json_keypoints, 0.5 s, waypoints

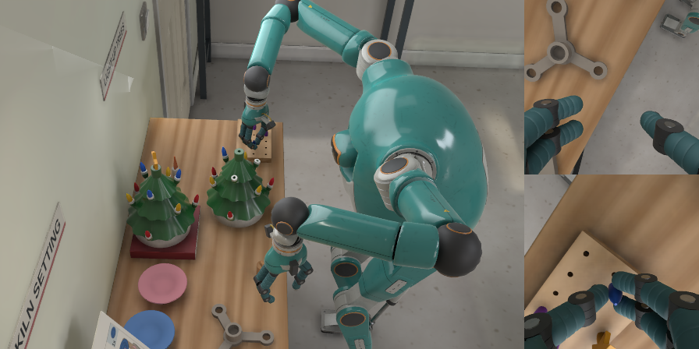R 400 -170 68, 0 -1 -100, 74 67 -1, 2, tips 0 -10 146, 12 8 147, -12 9 147. L 328 452 200, 0 0 -100, -91 -42 0, 48, tips 0 33 146, 12 -32 147, -12 -32 147. Base. Camera 402 1207 1282, -2 -71 -70, -100 -2 4
{"right": {"points": [400.8, -168.4, 187.6, 392.4, -177.1, 67.7, 408.6, -162.4, 67.5], "thumb": [0.0, -10.4, 145.7], "index": [11.5, 8.5, 146.8], "middle": [-11.5, 8.6, 146.8]}, "left": {"points": [328.5, 452.1, 320.2, 297.7, 438.0, 200.3, 359.1, 466.1, 200.2], "thumb": [0.0, 32.9, 145.8], "index": [11.5, -31.8, 146.7], "middle": [-11.5, -31.7, 146.7]}, "base": [0.0, 0.0, 0.000]}

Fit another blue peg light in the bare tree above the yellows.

{"right": {"points": [429.4, -27.2, 336.2, 417.7, -49.6, 218.5, 434.5, -38.9, 216.5], "thumb": [0.0, -7.5, 144.7], "index": [11.5, 6.2, 146.0], "middle": [-11.5, 6.6, 146.1]}, "left": {"points": [328.6, 451.9, 320.1, 297.7, 437.8, 200.2, 359.2, 465.9, 200.1], "thumb": [0.0, 33.1, 145.8], "index": [11.5, -31.9, 146.6], "middle": [-11.5, -31.8, 146.7]}}
